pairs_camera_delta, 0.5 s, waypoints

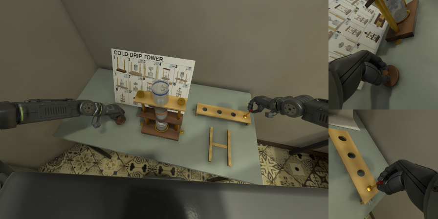R 438 2 672, 0 52 85, -22 -83 51, 6, tips 13 30 104, 20 48 105, 5 49 105, -8 34 53, -18 33 48. L -245 47 731, 0 52 85, -83 48 -29, 10, tips 12 -28 105, 20 -49 106, 5 -51 105, -8 -34 53, -17 -33 47. Base. Head 3 59. Camera 680, 0 -52 -85

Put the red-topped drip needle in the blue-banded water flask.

R: position x=+1 y=-8 z=-12 grip=-6 thumb thumb_x=+1 thumb_y=+12 thumb_z=-4 index index_x=-1 index_y=-7 index_z=-2 middle middle_x=+0 middle_y=-6 middle_z=-3 ring ring_x=-1 ring_y=+0 ring_z=-4 little little_x=+0 little_y=+0 little_z=-3 | L: position x=+0 y=-7 z=-11 grip=-10 thumb thumb_x=+1 thumb_y=-11 thumb_z=-4 index index_x=-1 index_y=+6 index_z=-2 middle middle_x=-1 middle_y=+6 middle_z=-2 ring ring_x=+0 ring_y=+0 ring_z=-3 little little_x=+0 little_y=+0 little_z=-3 | base forward=+0 left=+0 turn_left=+0.0
